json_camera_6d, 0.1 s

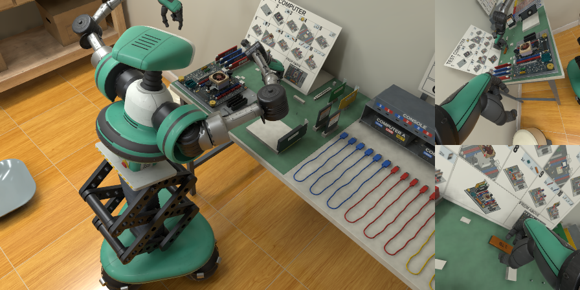R 231 -282 1726, 2 67 74, 87 -38 32, 22, tips 15 21 124, 15 72 125, 6 43 74, -10 40 66, -21 39 60. L -194 -524 1751, 1 68 74, -94 -25 23, 28, tips 15 -17 124, 15 -77 126, 7 -43 74, -10 -40 66, -21 -39 59. Base. Camera 1964, -1 -67 -74
{"right": {"position": [0.231, -0.282, 1.726], "rotation": [-0.496, -0.639, 0.588, 0.868, -0.380, 0.318], "gripper": 0.022, "thumb": [0.015, 0.021, 0.124], "index": [0.015, 0.072, 0.125], "middle": [0.006, 0.043, 0.074], "ring": [-0.010, 0.040, 0.066], "little": [-0.021, 0.039, 0.060]}, "left": {"position": [-0.194, -0.524, 1.751], "rotation": [-0.341, 0.693, -0.635, -0.940, -0.247, 0.234], "gripper": 0.028, "thumb": [0.015, -0.017, 0.124], "index": [0.015, -0.077, 0.126], "middle": [0.007, -0.043, 0.074], "ring": [-0.010, -0.040, 0.066], "little": [-0.021, -0.039, 0.059]}, "base": [0.000, 0.000, 0.000]}

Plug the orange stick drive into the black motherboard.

{"right": {"position": [0.232, -0.276, 1.733], "rotation": [-0.496, -0.640, 0.587, 0.868, -0.381, 0.319], "gripper": 0.022, "thumb": [0.015, 0.021, 0.124], "index": [0.014, 0.072, 0.125], "middle": [0.006, 0.043, 0.074], "ring": [-0.010, 0.040, 0.066], "little": [-0.021, 0.038, 0.059]}, "left": {"position": [-0.194, -0.524, 1.751], "rotation": [-0.341, 0.693, -0.635, -0.940, -0.247, 0.234], "gripper": 0.028, "thumb": [0.015, -0.016, 0.124], "index": [0.015, -0.077, 0.126], "middle": [0.007, -0.043, 0.074], "ring": [-0.010, -0.040, 0.066], "little": [-0.022, -0.039, 0.059]}, "base": [0.000, 0.000, 0.000]}
